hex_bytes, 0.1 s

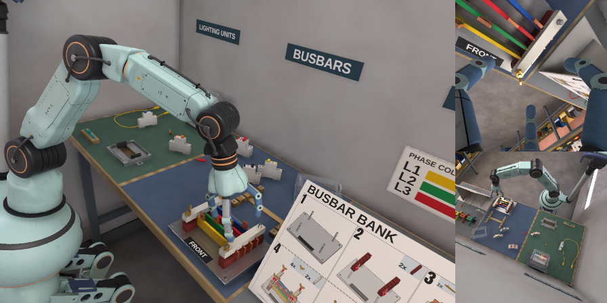R 64 510 561, 24 96 -12, 74 -26 -62, 106, tips 0 -64 147, 51 30 147, -52 30 147. Base. Camera 654, 5 50 87, 100 -9 0

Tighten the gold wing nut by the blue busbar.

8DD7587DE80E84266261B80081F8017DC7EE8018217F1801800800800
